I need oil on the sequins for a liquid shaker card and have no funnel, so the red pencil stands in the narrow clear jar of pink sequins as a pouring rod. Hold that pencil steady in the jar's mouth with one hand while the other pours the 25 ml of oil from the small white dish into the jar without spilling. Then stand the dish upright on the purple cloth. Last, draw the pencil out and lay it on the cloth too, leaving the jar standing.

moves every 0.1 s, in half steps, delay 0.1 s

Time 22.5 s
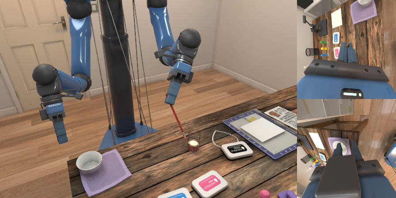C530 R425619385517590460450543575032e416605477 L515591395467575443488557582006e525583499

L439536485484536461500
L439536485484538461500
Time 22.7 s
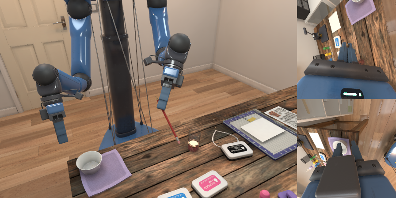C530 R425619385517590460450543575032e416605477 L508595393470576443509562578004e520584499

L441536485484538461500
L443534486485538463500
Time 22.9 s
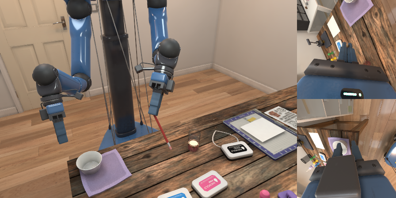C530 R425619385517590460450543575032e416605477 L502599391473577442529564571006e516585499

L444536488485538463500
L445538485485538463500
